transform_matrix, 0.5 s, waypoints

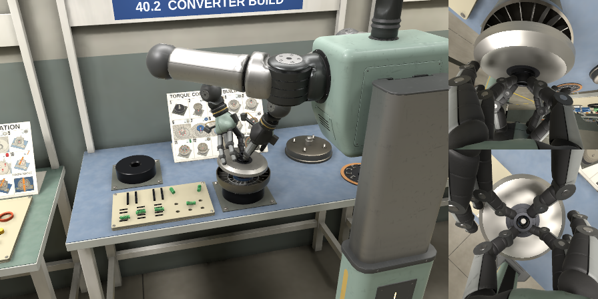R 380 248 158, 34 34 -88, 74 -67 3, 16, tips 0 -16 144, 23 79 144, 0 17 146, -23 80 145. L 406 273 163, -36 -34 -87, 74 -67 -4, 16, tips 0 16 144, 23 -79 144, 0 -18 147, -23 -78 145. Base. Camera -803 591 827, 86 -19 -47, -22 -97 -2
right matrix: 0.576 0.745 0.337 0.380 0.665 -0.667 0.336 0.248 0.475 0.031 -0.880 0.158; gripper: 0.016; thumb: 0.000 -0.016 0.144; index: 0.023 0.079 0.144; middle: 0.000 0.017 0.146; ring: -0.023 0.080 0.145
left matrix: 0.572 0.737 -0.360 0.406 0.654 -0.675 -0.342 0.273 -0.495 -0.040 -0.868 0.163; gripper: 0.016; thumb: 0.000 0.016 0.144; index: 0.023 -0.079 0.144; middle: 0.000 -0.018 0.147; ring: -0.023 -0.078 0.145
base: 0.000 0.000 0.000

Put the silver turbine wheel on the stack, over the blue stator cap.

right matrix: 0.598 0.740 0.307 0.389 0.672 -0.672 0.310 0.254 0.436 0.021 -0.900 0.137; gripper: 0.001; thumb: 0.000 0.014 0.127; index: 0.023 0.078 0.145; middle: 0.000 -0.028 0.116; ring: -0.023 0.078 0.145
left matrix: 0.568 0.731 -0.377 0.401 0.641 -0.681 -0.355 0.267 -0.516 -0.040 -0.856 0.137; gripper: 0.001; thumb: 0.000 -0.014 0.128; middle: 0.000 0.028 0.116; ring: -0.023 -0.078 0.144
base: 0.000 0.000 0.001
